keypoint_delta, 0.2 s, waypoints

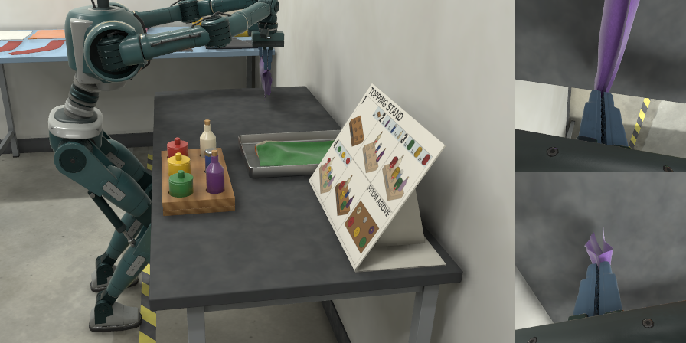R 39 494 2005, 0 100 2, -100 0 -8, 2. L 22 494 2203, 1 100 1, -100 1 -8, 2. Base. Camera 1448, 0 41 91, 100 -1 0

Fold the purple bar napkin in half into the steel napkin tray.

R494494498504500503494500507 L507496497502500509511498505 B500500500
